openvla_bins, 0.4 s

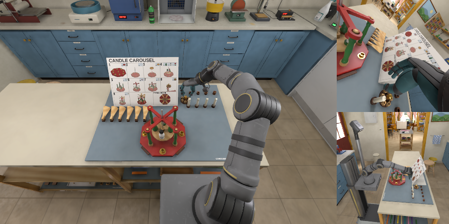R 104 -101 798, -5 63 77, -91 -36 23, 24, tips 12 21 104, 20 58 105, 5 58 105. Base. Head 0 52. Camera 721, 0 -62 -78

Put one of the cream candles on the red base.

138 131 156 128 125 117 77 128 128 128 128 128 128 128 128 128 128 128 128 128 128
